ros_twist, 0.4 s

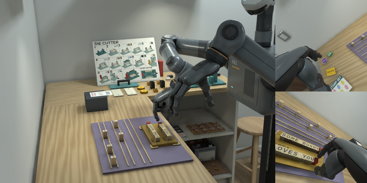R 434 -121 888, 1 1 -100, 94 -34 0, 13, tips 17 26 124, 25 68 126, 6 43 74, -13 40 67. L 504 337 1111, 0 0 -100, -100 0 0, 96, tips 17 13 122, 29 -106 123, 6 -107 125, -18 -107 121. Camera 875 1169 1449, -24 -92 -31, -96 26 -4

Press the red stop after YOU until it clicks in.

right_twist: {linear: {x: 0.027, y: -0.006, z: -0.005}, angular: {x: 0.00, y: 0.00, z: 0.00}}
right_gripper: {position: 0.013}
right_thumb: {thumb_x: 0.000, thumb_y: 0.000, thumb_z: 0.000}
right_index: {index_x: 0.000, index_y: -0.003, index_z: -0.003}
right_middle: {middle_x: 0.000, middle_y: 0.000, middle_z: 0.000}
right_ring: {ring_x: 0.000, ring_y: 0.000, ring_z: 0.000}
left_twist: {linear: {x: 0.001, y: -0.002, z: 0.001}, angular: {x: 0.00, y: 0.00, z: 0.00}}
left_gripper: {position: 0.096}
left_thumb: {thumb_x: 0.000, thumb_y: 0.000, thumb_z: 0.000}
left_index: {index_x: 0.000, index_y: 0.000, index_z: 0.000}
left_middle: {middle_x: 0.000, middle_y: 0.000, middle_z: 0.000}
left_ring: {ring_x: 0.000, ring_y: 0.000, ring_z: 0.000}
